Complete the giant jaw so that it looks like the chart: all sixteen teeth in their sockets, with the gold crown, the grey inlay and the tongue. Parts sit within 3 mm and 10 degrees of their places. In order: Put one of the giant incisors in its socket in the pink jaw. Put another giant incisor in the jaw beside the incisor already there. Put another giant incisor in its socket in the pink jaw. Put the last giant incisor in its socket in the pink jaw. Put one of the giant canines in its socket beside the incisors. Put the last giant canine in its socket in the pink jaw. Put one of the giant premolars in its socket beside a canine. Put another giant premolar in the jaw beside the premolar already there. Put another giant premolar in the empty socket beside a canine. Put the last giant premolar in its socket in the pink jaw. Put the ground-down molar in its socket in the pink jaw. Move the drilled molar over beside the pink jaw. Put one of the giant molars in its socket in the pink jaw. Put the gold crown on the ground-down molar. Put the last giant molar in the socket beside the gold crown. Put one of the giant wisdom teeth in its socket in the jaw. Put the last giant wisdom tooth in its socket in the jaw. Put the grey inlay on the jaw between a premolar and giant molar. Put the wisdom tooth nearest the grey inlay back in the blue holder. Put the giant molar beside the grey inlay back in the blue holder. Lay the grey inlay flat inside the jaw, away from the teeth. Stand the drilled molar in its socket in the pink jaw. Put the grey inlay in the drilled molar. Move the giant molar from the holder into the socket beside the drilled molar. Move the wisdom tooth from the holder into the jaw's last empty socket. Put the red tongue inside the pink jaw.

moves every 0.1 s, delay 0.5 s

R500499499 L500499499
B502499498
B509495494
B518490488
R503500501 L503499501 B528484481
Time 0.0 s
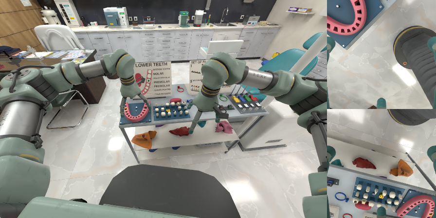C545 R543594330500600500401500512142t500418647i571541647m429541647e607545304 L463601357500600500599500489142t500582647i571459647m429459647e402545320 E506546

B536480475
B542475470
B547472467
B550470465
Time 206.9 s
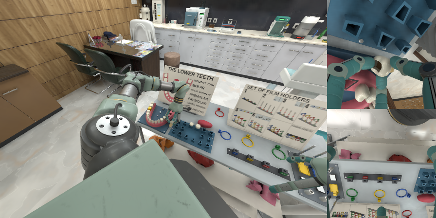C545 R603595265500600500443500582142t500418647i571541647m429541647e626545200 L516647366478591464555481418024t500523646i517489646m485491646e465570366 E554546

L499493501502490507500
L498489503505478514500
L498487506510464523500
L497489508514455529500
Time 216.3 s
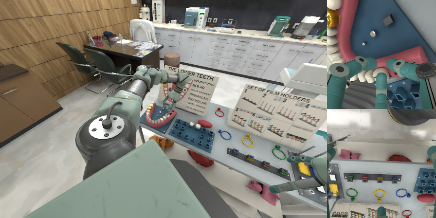C545 R603594265500600500443500582142t500418647i571541647m429541647e626545200 L509642392461590478564543564017t500517645i514492645m486492645e477563367 E554546

L488506509505530486500
L491508506504523490500
L495506503503514494500
hold
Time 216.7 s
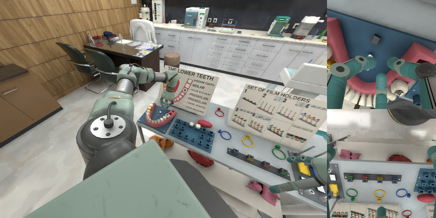C545 R603594265500600500443500582142t500418647i571541647m429541647e626545200 L504644398482598490596520522022t500519647i516491647m484490647e459561366 E554546

L499500500
hold
hold
hold
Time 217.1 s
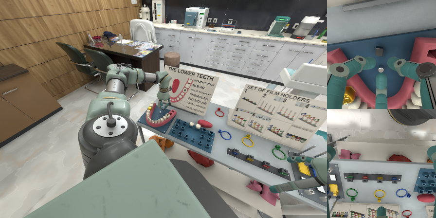C545 R603594265500600500443500582142t500418647i571541647m429541647e627545200 L500646402497600499599503485022t500519646i516490647m484490647e448561364 E554546

hold
hold
L501499500
L501499501
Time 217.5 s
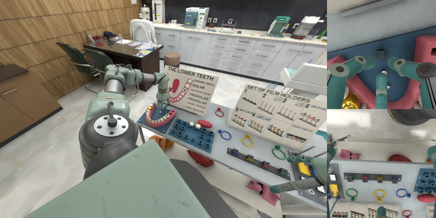C545 R603594265500600500443500582142t500418647i571541647m429541647e627545200 L500647402500600500598500479022t500519646i516490647m484490647e447561364 E554546

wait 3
L500499498
L500505498
L500512498500499500500
L500517498
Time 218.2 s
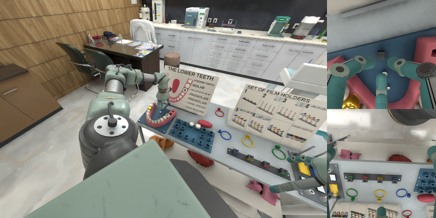C545 R603594265500600500443500582142t500418647i571541647m429541647e627545200 L500647403500600500598500479022t500519646i516490647m484490647e447561364 E554546

L500517498500498500500
L500512499
hold
hold
hold
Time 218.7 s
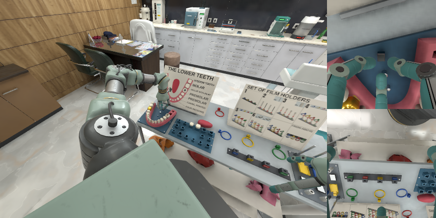C545 R603594265500600500443500582142t500418647i571541647m429541647e627545200 L500649403500600500598500479022t500519646i516490647m484490647e448562364 E554546

hold
Lt500495500i496503500m504503500
hold
Lt500495500i495503500m505503500
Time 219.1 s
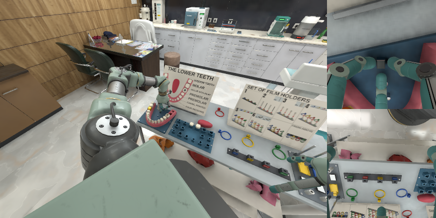C545 R603594265500600500443500582142t500418647i571541647m429541647e626545200 L500654403500600500598500481022t500519646i516490647m484490647e449564364 E554546

Li497501500m505503500
Lt500501500i500500499m505503500
Lm505503500
Lm505503499
Lm505503500
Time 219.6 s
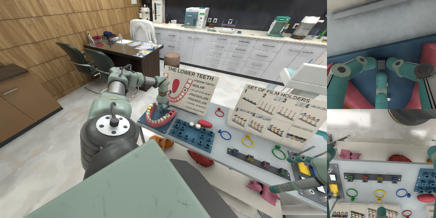C545 R603594265500600500443500582142t500418647i571541647m429541647e627545200 L500654403500600500598500481016t500516647i514492647m486492647e449564364 E554546

Lt500496498i496503498m504502497
Lt500495498i495503498
L500488498m502501497
L500470498t500496499i495503498m503501498
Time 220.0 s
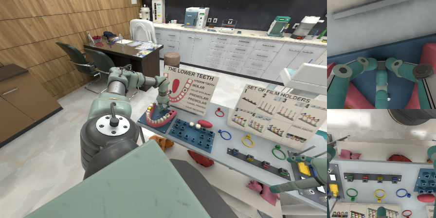C545 R603594265500600500443500582142t500418647i571541647m429541647e627545200 L500654403500600500598500481012t500516647i513492647m491495647e449564364 E554546

L503456487t500496499i495504498m504502498
L509452467500501500500
L515461448500502500500t500496498
L518475439t500495498i494505497
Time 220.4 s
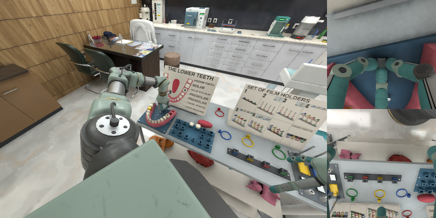C545 R603594265500600500443500582142t500418647i571541647m429541647e627545200 L500654403500600500598500481008t500515646i513492646m495497646e449564364 E554546

L516489442500502500500i493505496m505503497
L514498452t500494498i492506496
L509502466t500494497
hold
